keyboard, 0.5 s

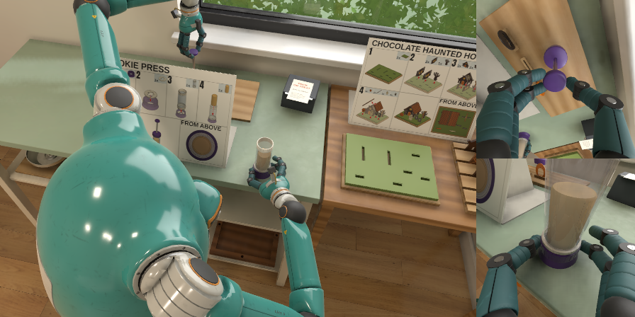R 97 928 706, -30 33 89, 92 -16 37, 57, tips 0 -28 147, 12 54 146, -12 40 147. L -137 780 1115, 1 100 0, 65 -1 76, 26, tips 0 22 145, 12 -21 146, -12 -20 147. Base. Camera 954, 2 78 63, 100 -3 0

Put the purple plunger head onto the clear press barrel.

R> x15 L> d90 r56 s78 q16 x17 thumb 0 -12 -8 index 0 12 -6 middle 0 11 -6
